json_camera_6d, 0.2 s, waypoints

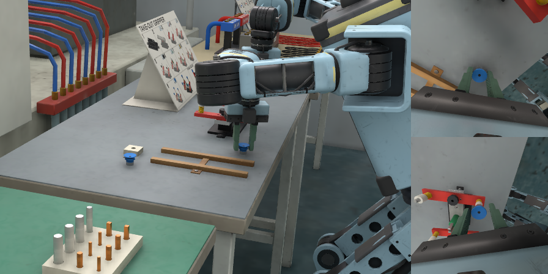R 159 -149 1882, -5 95 32, 100 2 10, 43. L 102 23 1672, -6 94 32, 99 1 16, 30. Base. Camera 581, 6 -94 -32
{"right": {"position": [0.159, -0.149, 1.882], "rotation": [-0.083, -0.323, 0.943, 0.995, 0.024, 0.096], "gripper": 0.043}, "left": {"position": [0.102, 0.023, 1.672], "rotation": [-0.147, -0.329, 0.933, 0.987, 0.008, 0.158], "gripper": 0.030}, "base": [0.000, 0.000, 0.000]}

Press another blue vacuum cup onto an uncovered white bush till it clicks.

{"right": {"position": [0.159, -0.151, 1.881], "rotation": [-0.084, -0.323, 0.943, 0.995, 0.024, 0.097], "gripper": 0.043}, "left": {"position": [0.103, 0.021, 1.671], "rotation": [-0.147, -0.329, 0.933, 0.987, 0.007, 0.158], "gripper": 0.018}, "base": [0.000, 0.000, 0.000]}
